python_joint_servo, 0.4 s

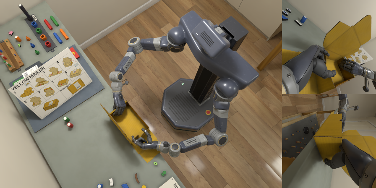R joints 47 66 -71 81 95 -49 -93, 630 -130 909, 72 15 -68, -11 99 10, 15, tips 15 32 124, 21 62 125, 4 62 125, -13 63 122, -28 65 109. L joints 49 48 -65 80 110 -40 23, 598 82 952, 0 -99 -11, -100 0 4, 39, tips 16 -11 125, 16 -85 126, 6 -44 73, -10 -41 65, -21 -40 59. Torso joints 481. Base. Camera 680 344 2372, -16 -30 -94, -80 59 -5
right.servo_j([0.815, 1.144, -1.242, 1.408, 1.652, -0.860, -1.618])
right.gripper.move(0.015)
right.move_thumb(0.015, 0.032, 0.124)
right.move_index(0.021, 0.062, 0.125)
right.move_middle(0.004, 0.062, 0.125)
right.move_ring(-0.013, 0.063, 0.122)
right.move_little(-0.028, 0.065, 0.109)
left.servo_j([0.851, 0.839, -1.143, 1.389, 1.924, -0.695, 0.398])
left.gripper.move(0.039)
left.move_thumb(0.016, -0.011, 0.125)
left.move_index(0.016, -0.085, 0.126)
left.move_middle(0.006, -0.044, 0.073)
left.move_ring(-0.010, -0.041, 0.065)
left.move_little(-0.021, -0.040, 0.059)
torso.move(0.481)
base.move(0.000, 0.000, 0.000)

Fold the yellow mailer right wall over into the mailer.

right.servo_j([0.818, 1.131, -1.260, 1.398, 1.654, -0.841, -1.660])
right.gripper.move(0.016)
right.move_thumb(0.015, 0.031, 0.124)
right.move_middle(0.004, 0.061, 0.125)
left.servo_j([0.841, 0.846, -1.143, 1.376, 1.926, -0.698, 0.407])
left.gripper.move(0.038)
left.move_thumb(0.015, -0.010, 0.124)
left.move_index(0.015, -0.084, 0.126)
left.move_ring(-0.010, -0.041, 0.064)
torso.move(0.478)
